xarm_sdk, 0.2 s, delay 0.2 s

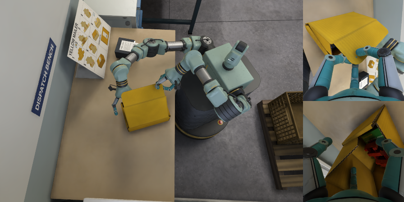R 652 -16 144, 15 61 -78, -97 -6 -24, 117, tips 0 -65 147, 57 35 146, -58 34 147. L 460 -16 250, 72 3 -69, 69 4 72, 12, tips 0 15 133, -9 -13 129, -11 0 134. Base. Camera 695 379 1278, -15 -31 -94, -91 41 1
right.set_servo_cartesian([652.1, -15.9, 143.8, -163.2, 35.4, -76.4])
right.set_gripper_position(699)
right.move_thumb(0.0, -65.1, 146.7)
right.move_index(57.0, 35.2, 146.3)
right.move_middle(-58.0, 34.0, 146.6)
left.set_servo_cartesian([460.4, -16.0, 250.1, 133.7, 0.4, 93.1])
left.set_gripper_position(71)
left.move_thumb(0.0, 14.9, 133.4)
left.move_index(-8.8, -13.1, 129.3)
left.move_middle(-10.9, -0.4, 134.1)
base.move(0.0, 0.0, 0.0)

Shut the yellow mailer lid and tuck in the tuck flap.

right.set_servo_cartesian([648.9, -60.0, 141.2, -164.0, 35.0, -90.0])
right.set_gripper_position(739)
right.move_thumb(0.0, -65.2, 146.7)
right.move_index(66.0, 39.5, 144.3)
right.move_middle(-57.7, 32.5, 146.4)
left.set_servo_cartesian([461.1, -15.7, 246.8, 134.6, 0.0, 91.6])
left.set_gripper_position(42)
left.move_thumb(-1.0, -1.8, 123.7)
left.move_index(-4.9, 16.2, 118.7)
left.move_middle(15.5, 5.5, 106.9)
base.move(0.0, 0.1, 0.0)
